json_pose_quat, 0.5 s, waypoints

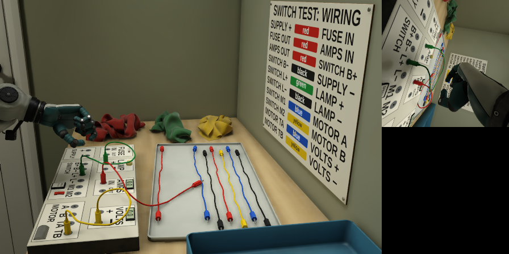R 403 -402 144, 28 -80 -53, 95 33 1, 11, tips 17 29 107, 18 65 108, 6 43 74, -10 40 66, -22 40 59. Base. Camera -72 -1278 503, 65 69 -31, 73 -69 0
{"arm": {"position": [0.403, -0.402, 0.144], "rotation": [0.398, 0.511, 0.710, -0.276], "gripper": 0.011, "thumb": [0.017, 0.029, 0.107], "index": [0.018, 0.065, 0.108], "middle": [0.006, 0.043, 0.074], "ring": [-0.010, 0.040, 0.066], "little": [-0.022, 0.040, 0.059]}, "base": [0.000, 0.000, 0.000]}

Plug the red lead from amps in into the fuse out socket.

{"arm": {"position": [0.408, -0.468, 0.202], "rotation": [0.286, 0.736, 0.581, -0.198], "index": [0.017, 0.066, 0.108], "little": [-0.021, 0.039, 0.060]}}
